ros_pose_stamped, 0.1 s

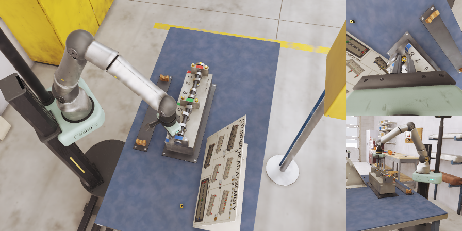R 315 -425 181, 0 0 -100, -2 100 0, 12. Base. Camera 64 -971 1347, 23 46 -86, 83 -55 -7
pose: {position: {x: 0.3153, y: -0.4247, z: 0.1807}, orientation: {x: 0.010, y: -1.000, z: 0.001, w: 0.002}}
gripper: {position: 0.0122}
base: {forward: 0.0000, left: 0.0000, turn_left: 0.000}

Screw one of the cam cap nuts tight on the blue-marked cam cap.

pose: {position: {x: 0.3154, y: -0.4249, z: 0.1810}, orientation: {x: -0.232, y: -0.973, z: 0.000, w: 0.002}}
gripper: {position: 0.0002}
